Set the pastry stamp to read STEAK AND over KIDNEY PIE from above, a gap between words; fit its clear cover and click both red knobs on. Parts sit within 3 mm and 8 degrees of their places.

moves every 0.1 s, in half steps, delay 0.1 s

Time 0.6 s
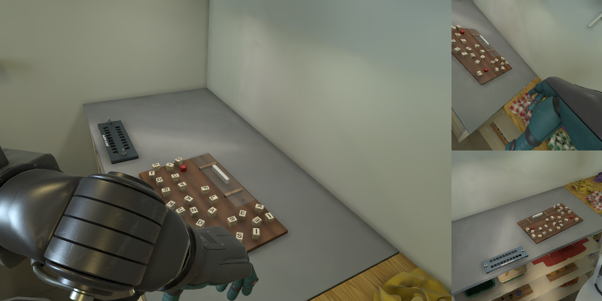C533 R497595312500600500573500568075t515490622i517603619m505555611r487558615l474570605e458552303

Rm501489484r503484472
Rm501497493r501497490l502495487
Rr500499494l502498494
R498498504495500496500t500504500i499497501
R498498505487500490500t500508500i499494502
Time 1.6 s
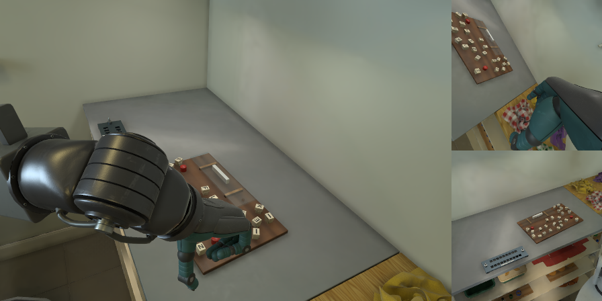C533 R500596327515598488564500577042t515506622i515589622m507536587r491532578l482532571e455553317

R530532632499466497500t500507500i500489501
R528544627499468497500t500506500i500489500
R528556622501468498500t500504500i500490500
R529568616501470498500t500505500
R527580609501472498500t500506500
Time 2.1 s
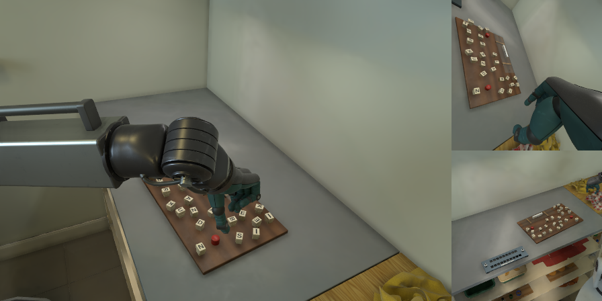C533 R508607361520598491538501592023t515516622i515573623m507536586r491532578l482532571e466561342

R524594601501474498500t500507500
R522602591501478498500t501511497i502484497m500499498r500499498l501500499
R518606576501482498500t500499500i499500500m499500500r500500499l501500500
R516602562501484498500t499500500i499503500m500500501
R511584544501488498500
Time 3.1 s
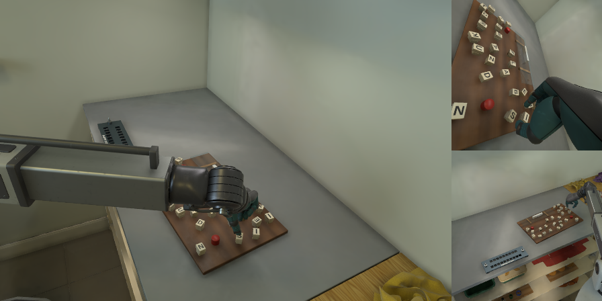C533 R515644390524597497513500599014t515524622i515570623m507536587r491532578l481532571e478594365

R502500501
R505512504500502500500
R508524506
R508534506
R505540504
R501536503
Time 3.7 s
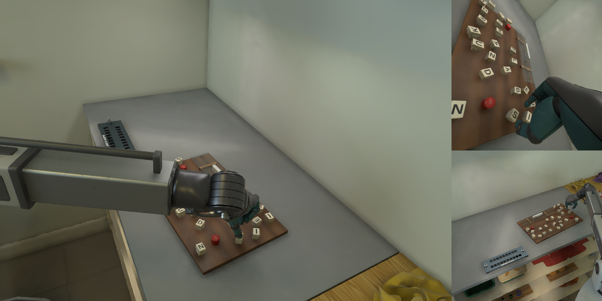C533 R517648390524597497514500599014t515524622i515570623m507536587r491532578l481533571e480598366

R499528502
R499516502
hold
hold
hold
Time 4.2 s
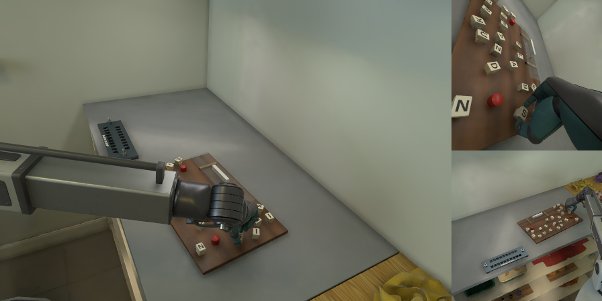C533 R517654390524597497514500599014t515524622i515570623m507536587r491532578l481533571e480603366

hold
hold
R501500503
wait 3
Rt500503500i500498500
Rt500505500i500497500
Ri500497500
Rt500504500i500496500
Rt500504500i501496499
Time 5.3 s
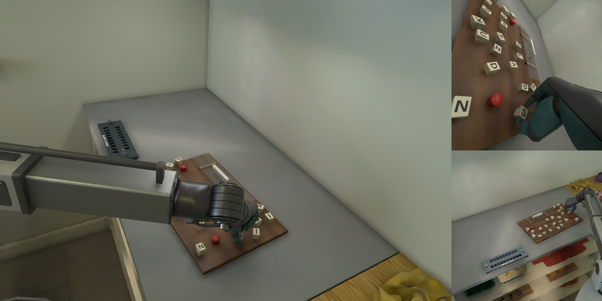C533 R517654391524597497514500599007t515529622i515567623m507536587r491532578l481533571e480603366

Ri501495499
Rt500501500i500498500l501500500
Rt501507498i501493499m500499497r500499497l501499498
Rt502513495i502487497m500498496r500499496l502499496
Rt501514495i502485497m500498496r500499496
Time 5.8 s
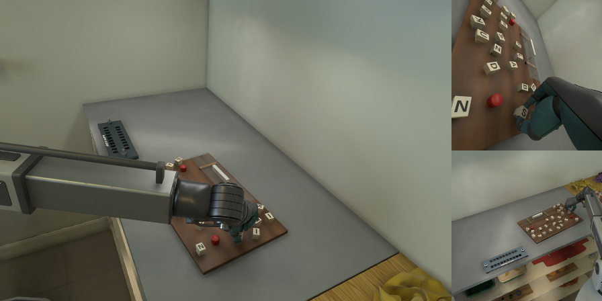C533 R517654391524597497514500599005t515530622i516564623m507536586r491531577l482532569e480603366

R501490503t501514495m500498496r500499496l502500496
R498474505m500498496r500499496l502499496
R481462527500506500500m500498496r500499496l501499496
R454460558500512500500t502514495i502488497m500499496r500499496l501499496
R431468585498516499500m500499496r500499496l501500496
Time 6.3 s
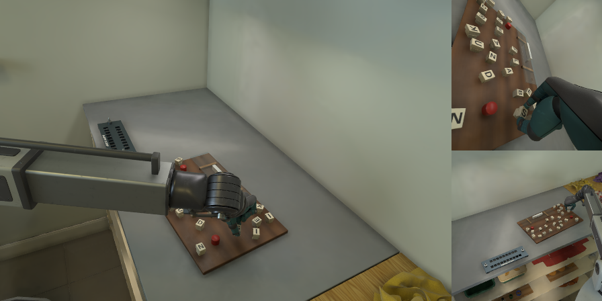C533 R514648394524597496517500599003t515530622i516563622m507532579r492530572l483530563e478599368

R418482599500518500500m500499496r500499496
R413494603500520500500i502487497m500499496r500499496l500500498
R412500607500520500500i502486497m500500496r500500496l500500498
R414502606500520500500
R414502608502520501500m500500497r500500496l500501499
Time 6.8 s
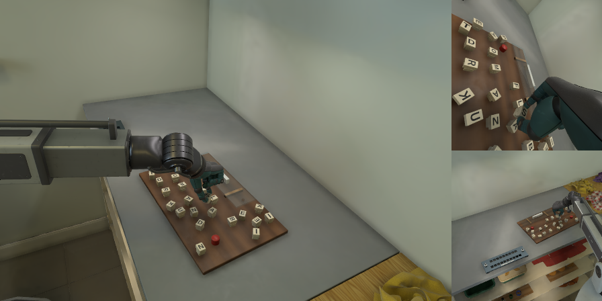C533 R492645420523597491534500594002t515531621i516563622m507532573r492529567l483530558e453595391

R414500606502518501500
R416500603500518500500i501488497m500501498
R413500605500520500500
R413502603500520500500
R416502603502520501500
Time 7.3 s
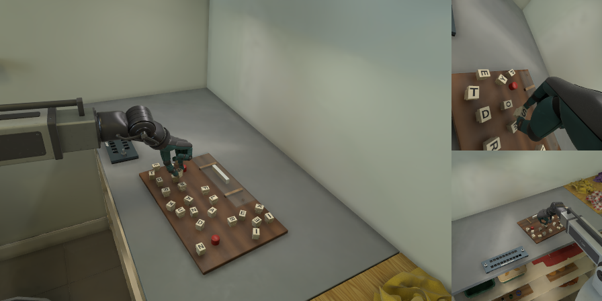C533 R467645451521597487552500585003t515530621i516563622m507533570r492528564l483531556e423595421

R415500604503520499500
R415500604502520501500
R415500604502520501500
R417500605502520501500
R415500604500520500500
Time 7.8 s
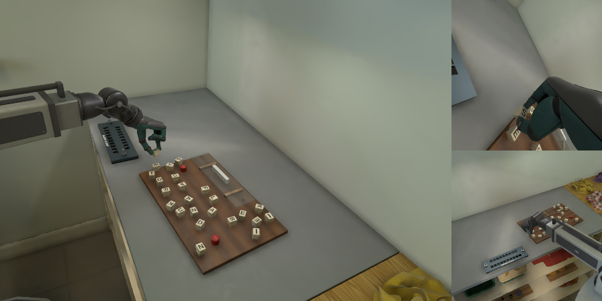C533 R444645478519597484567499575003t515530621i516563622m507533570r492528564l483531556e401595446

R414502606500520500500
R416502603502520501500
R416500603502520501500
R417500605502520501500
R417500605501518503500
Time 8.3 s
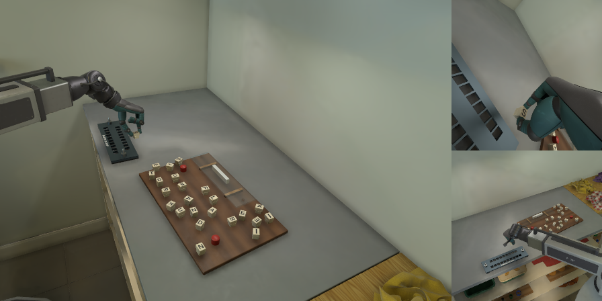C533 R423645503517597481578499562003t515530621i516563622m507533570r492528564l483531556e385596468

R416500603501518503500
R421504596500518500500
R429512589500518500500
R447518568502514501500
R468520542502508501500
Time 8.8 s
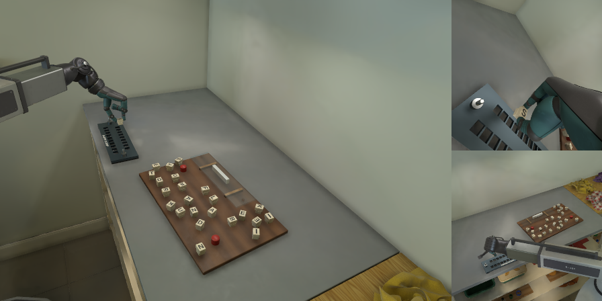C533 R401648530513597479588499547003t515530621i516563622m507533570r492528564l483531556e365598501

R485516519
R495508506499502502500
hold
hold
hold
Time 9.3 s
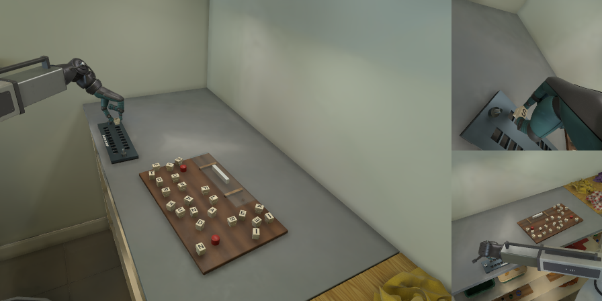C533 R398650533512597478589499546003t515530621i516563622m507533570r492528564l483531556e363599504

R503500499
hold
R503502497
hold
R503500497
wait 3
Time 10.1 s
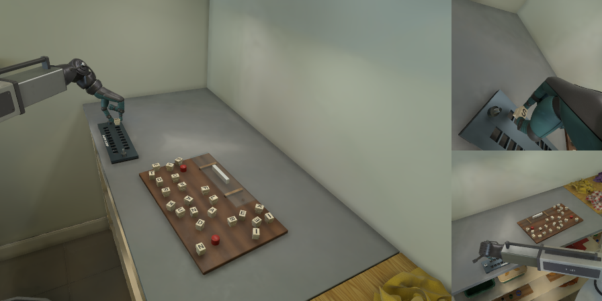C533 R399650533512597478589499546003t515530621i516563622m507533570r492528564l483531556e363599503

R502504501
R500510500501502498500
R500512500
R501512498
R503510499
R503510499
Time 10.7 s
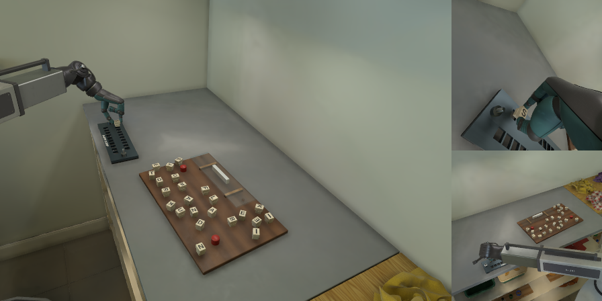C533 R398652533513597479589498545003t515530621i516563622m507533570r492528564l483531556e362602504

R503510499
R503512499
R502512501
R502512501
hold
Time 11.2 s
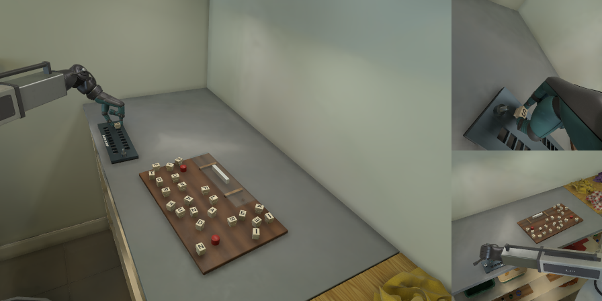C533 R399655533513597478589498545003t515530621i516563622m507533570r492528564l483531556e362604504

R503502499
hold
hold
Rt501510497i501492498
Rt500502500i500498500r500500499
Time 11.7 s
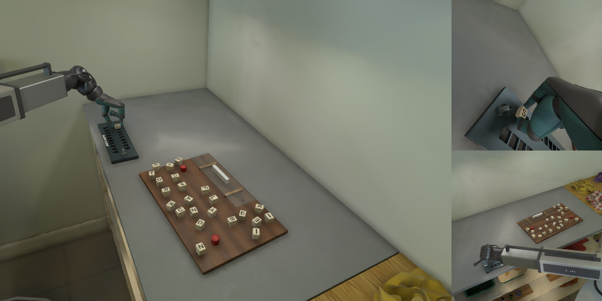C533 R399656533513597479589498545003t515530621i516563622m507533570r492528564l483531556e362605504

Rt500499500i500501500r500500501
Rr499500500
Rt500499500r500500499
Ri500501500r500500499
Rt500497499i499504500
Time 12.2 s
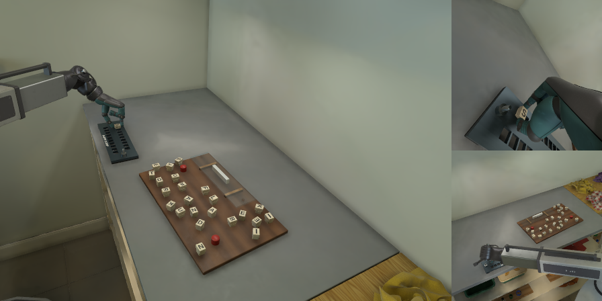C533 R399656533513597479589498545006t515528622i516565623m507533570r492528565l483531557e362605504

Rt500494500i499507501m500500505r500500503l500499504
Rt500495500i500505500m500501506r500501506l500500504
Rt500499501m500502511l500501507
R503494499m500501505l500500505
R504478495500502500500m500501503r500501504l500500506
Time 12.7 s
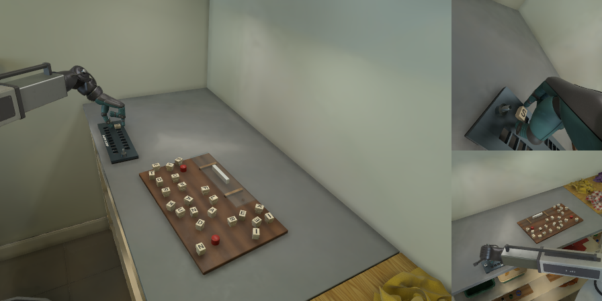C533 R399656533513597479589498545014t515523622i515570623m507534577r492529570l483531561e362605504

R514464478502512501500m500501503l500500505
R538464440507538503500r499501503l500500505
R563474405511560505500m499501503r499501503l500501503
R574486384514572504500m499501503r499501503l500501502
R576496381513574501500m500501503r500501502l500501502
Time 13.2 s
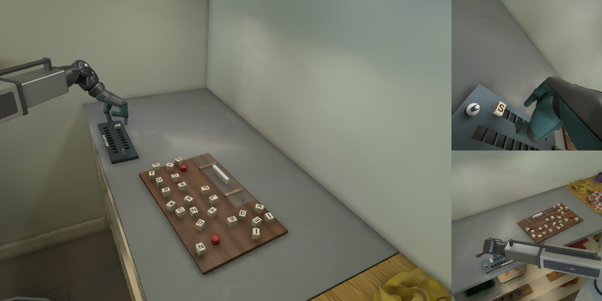C533 R406649521506598481598499521014t515524622i515571623m507535583r491531576l482531568e368599498

R576498376514576498500l500501502
R575500378512578497500m500501502
R576500376511578494500
R576500376512578492500
R576500376510576492500
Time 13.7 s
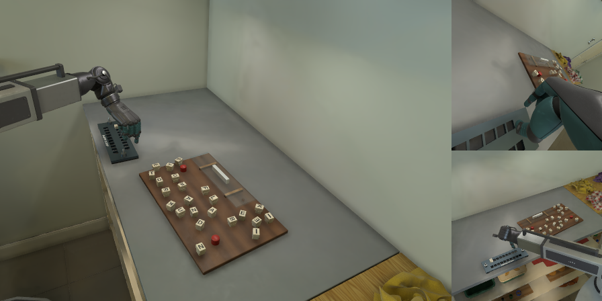C533 R424649490498600494589499455014t515524622i515571623m506536586r491532578l482532570e387598481

R575500378509576491500
R575500378508578488500
R572500379506578487500
R573502377504578486500
R574502380500578485500
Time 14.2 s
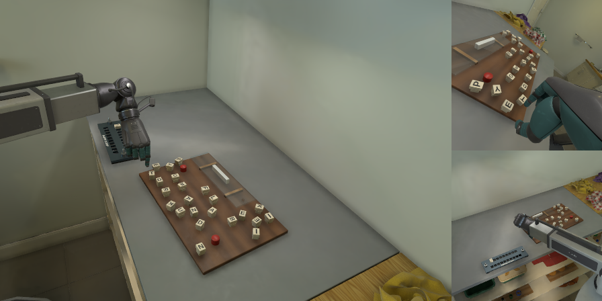C533 R444648458506600503539500408014t515524622i515571623m506537586r491532578l482532570e409598463

R573502382499576484500
R573502384498576486500
R569500391497572488500
R559500408494560489500
R542502436495542491500
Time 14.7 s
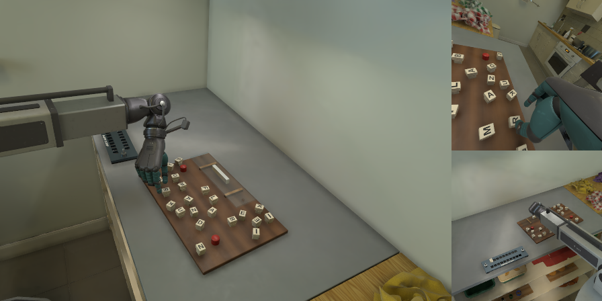C533 R462648428519598495472500404014t515524622i515571623m506537587r491532578l482532570e436599444

R524502461496526494500
R512500483499512497500
hold
hold
hold
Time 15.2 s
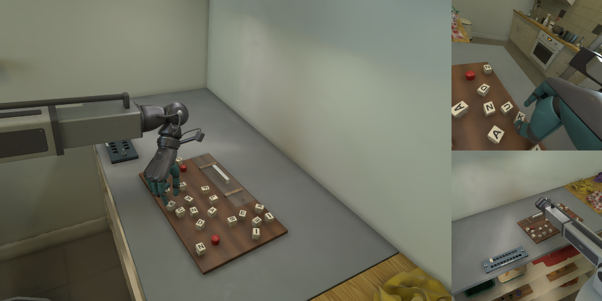C533 R469648417521597489452500412014t515524622i515571623m506537587r491532578l482532570e446599438

hold
hold
R499502502
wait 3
R500510500
R500522500
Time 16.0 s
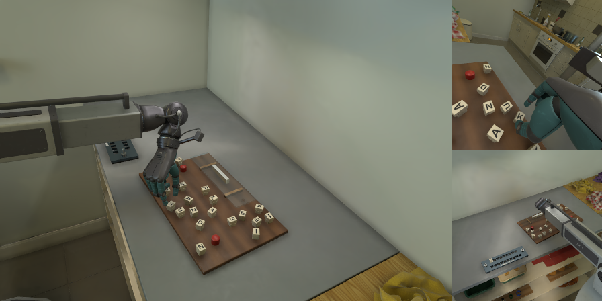C533 R468649418521597489452500412014t515524622i515571623m506537587r491532578l482532570e446600438

R502528501
R502526501
R502516501
hold
hold
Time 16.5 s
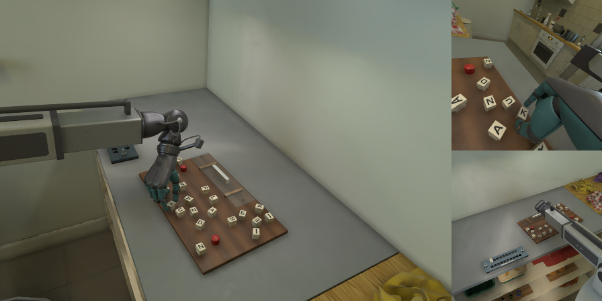C533 R468654418521597489452500412014t515524622i515571623m506537587r491532578l482532570e446605438

hold
Rt500504500
Rt500506500i500498500
hold
Rt500505500
Rt500505500i500498500
Rt500505500
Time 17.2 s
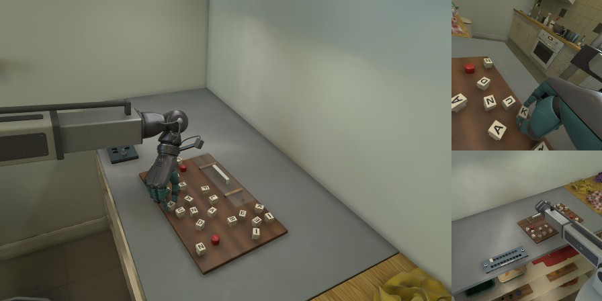C533 R468654418521597489452500412007t515531622i516569623m506537587r491532578l482532570e446605438

Rt500505500i500498500
Rt500503498
Rt501508496i501491498m500498497r500499496l501500498
Rt501513494i502485497m500498496l502499496
R500490500m500498496r500499496
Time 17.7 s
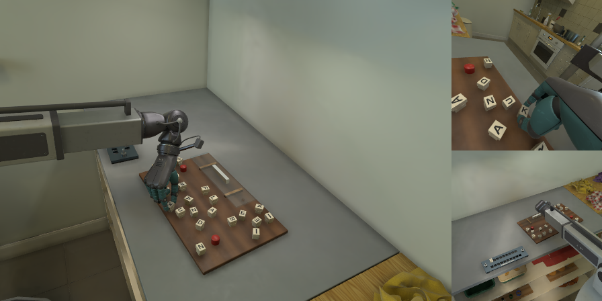C533 R468654418521597489452500412003t515534621i515568623m506536585r491531577l482532569e446605438

R499474502500498500500m500498496r500499496l502500496
R486460522500486500500m500498496r500499496l501499496
R463450553500464500500m500499496r500499496l501499496
R439456580498446499500m500499496r500499496l501499496
R425474598498436499500m500499496r500499496l501500496
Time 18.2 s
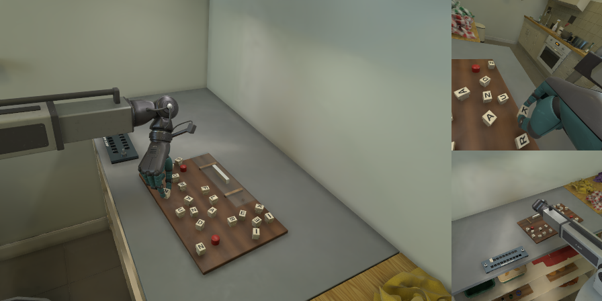C533 R463646425523597492468500405001t515535621i516568623m506533579r492530571l483530562e439598442

R423490606500430500500m500499496r500499496
R423498606501428503500m501499496r500499496l500500498
R423502606501428503500m501499496r500500496l500501498
R424502604502430501500
R423502606502430501500m500500497r500500497
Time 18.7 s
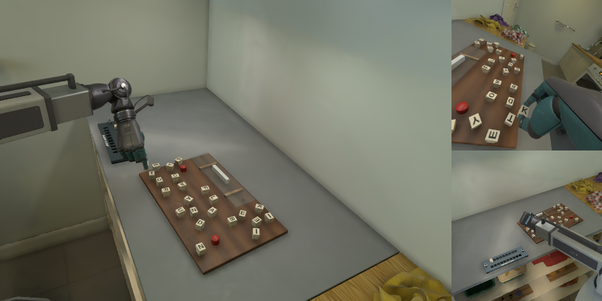C533 R442643453523597507531499405000t515535621i516568623m507532573r492529566l483531557e405595456

R425502607502428501500
R425502607502428501500
R425502607502428501500
R425502607502428501500
R427502607501428503500
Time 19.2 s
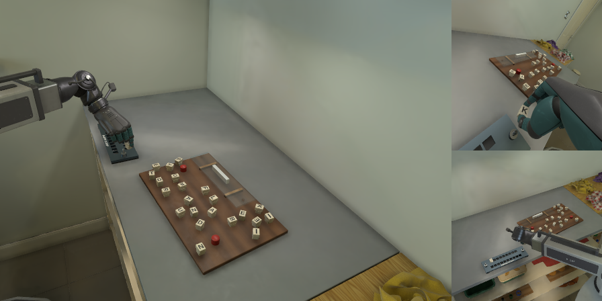C533 R421643482514597518582499443000t515535621i516568623m507532571r492529565l483531556e379595463

R427500607501428503500
R427500607504430502500
R426502609504428502500
R429504608501428503500
R432512601501432503500
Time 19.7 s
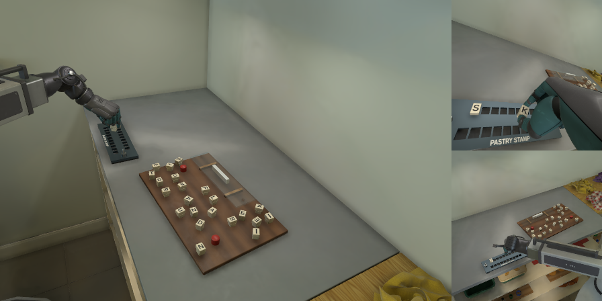C533 R398644514498598522599499511000t515535621i516568623m507532571r492529565l483531556e363595472

R441524592503440503500
R455530570504454502500t502511496m500500499r500500498
R476528544504472502500
R490520522503486503500
R499510508501494503500
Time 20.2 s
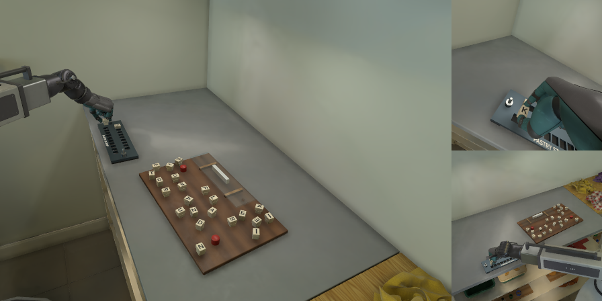C533 R388650529490597521590499545000t516535621i516568623m507532570r492528564l483531556e361600479

hold
hold
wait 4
R504500500
hold
hold
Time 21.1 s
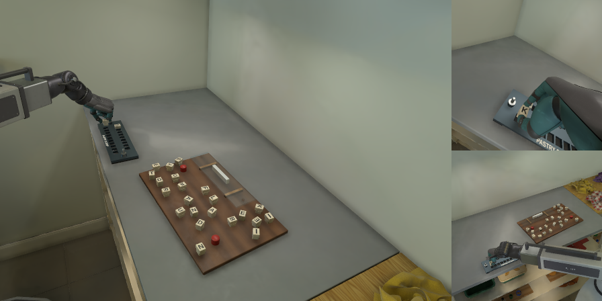C533 R387650530490597521589500546000t516535621i516567623m507532570r492528564l483531556e362601479

hold
R501502498501500498500
R497504497502502495500
R494508495503502493500
R495510498503500493500
R501510498
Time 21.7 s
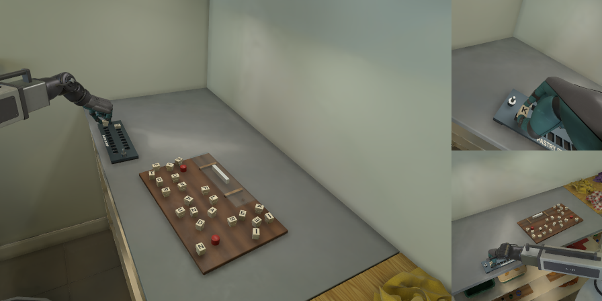C533 R387651529493597522589496545000t516535621i516567623m507532570r492528564l483531556e360602478

R503510499
R503512499
R502512501
R503512499
R503512499
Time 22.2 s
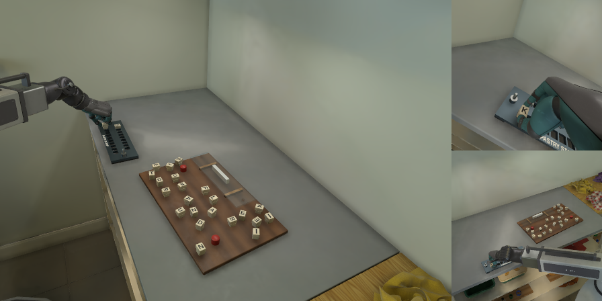C533 R386654529495597523589494545000t516535621i516567623m507532570r492528564l483531556e359605478

R503510499
hold
hold
Rt501510497
Rt500504499i500494499r500500499
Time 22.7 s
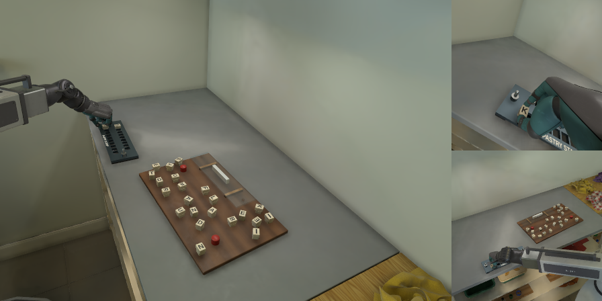C533 R386656529495597523589494545000t516535621i516567623m507532570r492528564l483531556e359607478

Rt500500499i500501500r500500501
Rt500500499r499500500
Rt500499500i500501500r500500499
Ri500501500r500500499
Rt500498500i500502500
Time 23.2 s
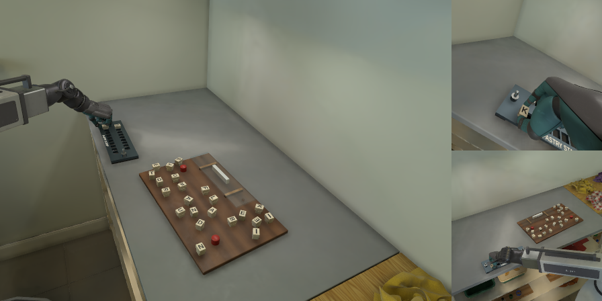C533 R386656529495597523589494545003t515533621i516569623m507532570r492528565l483531557e359607478

Rt500498500i500503500
Rt500495500m500500503r500500503l500500502
Rt500493500m500499507r500500505l500499506
Rm499503513r499502508l500500506
Rm499504512r499501506l499501509
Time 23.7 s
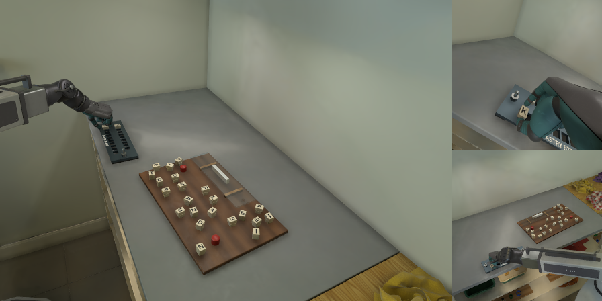C533 R386656529495597523589494545010t515528621i515572623m507532573r492528568l483531559e359607478

Ri500499500m499504507r500500504
Rm500501503r500501503
Rt500499501m500501503r500501503l500501502
Rl500501502
R503488499r500501502l500501502
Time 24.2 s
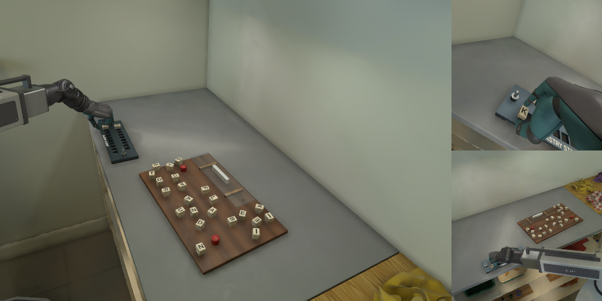C533 R386656529495597523589494545015t515524622i516572623m506536586r492530576l482532568e359607478

R506470496l500500503
R526458472497508501500l500500501
R555458442496518500500l500500501
R577470417494524499500
R587484405494528499500
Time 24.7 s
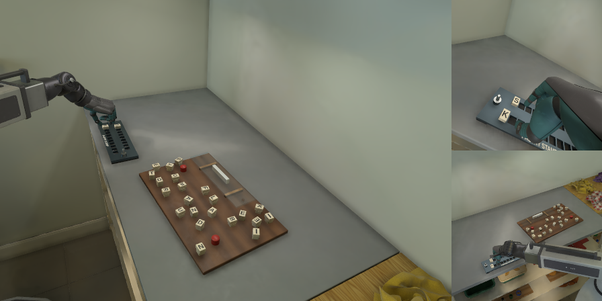C533 R394648521496598522592495538015t515524622i516572623m506536587r492531578l481532570e362600474

R591494401494530499500l501500501
R591500401492528499500
R594502400492528499500
R593502402492530499500
R594502400491530500500
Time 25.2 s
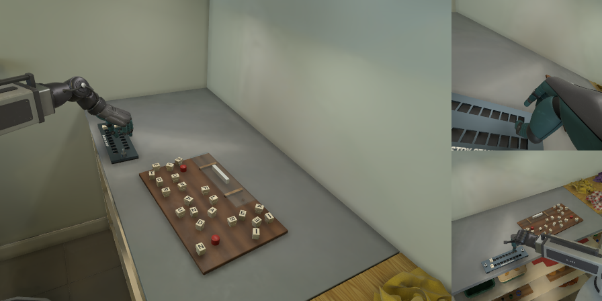C533 R418646494501599516599497514015t515524622i516572623m506536587r492531578l482532570e376597459

R594500400491530500500
R595500398493530501500
R594500400493530501500
R594502400493530501500
R593502402491530500500
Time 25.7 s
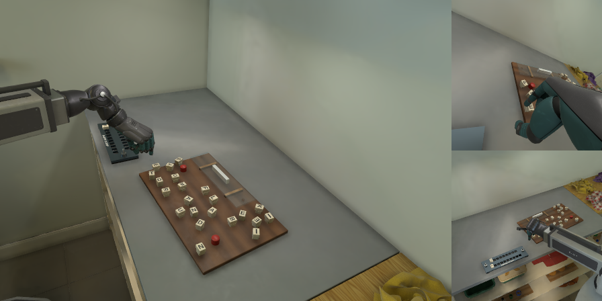C533 R441646468503599510599499487015t515524622i516572623m506536587r492531578l482532570e393596446

R594502400492530503500
R593500402492530503500
R594500400493530501500
R596500401493530501500
R589502406492528503500
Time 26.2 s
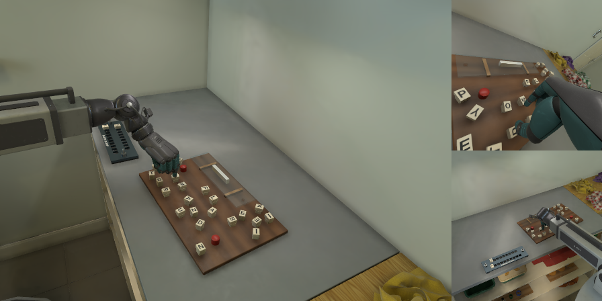C533 R465646441502600504592500461015t515524622i516572623m506536587r492531578l482532570e414596434

R580504416494526504500
R562508436495520502500
R540512461497512501500
R519512482498506499500
hold
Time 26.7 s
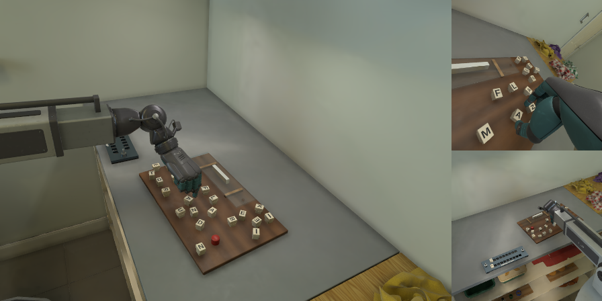C533 R481648424499600501584501446015t515524622i516572623m506536587r492531578l482532570e433597425

hold
hold
hold
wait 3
R500512500
R500522500
